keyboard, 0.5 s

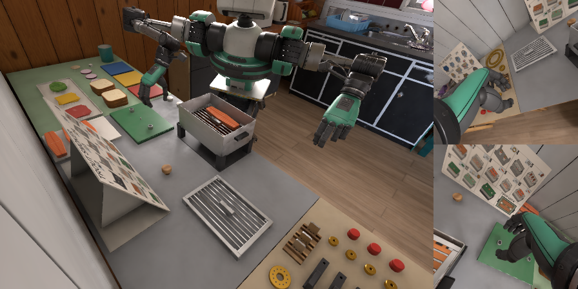R -203 477 803, 10 100 -3, -73 5 -69, 54, tips 15 12 124, 21 81 125, 4 81 125, -12 81 122, -28 84 109. L 340 406 524, 0 100 1, 61 -1 79, 24, tips 15 -28 125, 23 -67 125, 6 -67 125, -10 -40 66, -21 -40 59. Base. Camera 638, 5 65 76, 100 -7 0

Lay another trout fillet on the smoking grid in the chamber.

R> a113 f34 s1 e1 j1 L> x1
